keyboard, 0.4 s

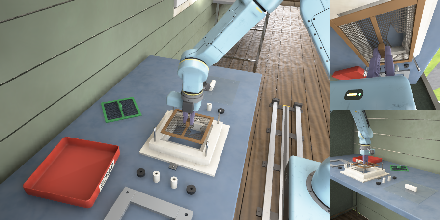R 83 498 638, 0 100 0, 92 0 -39, 11. Base. Camera 585, 0 58 81, 100 0 0

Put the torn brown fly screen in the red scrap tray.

> a39 r56 s17 q1 x11
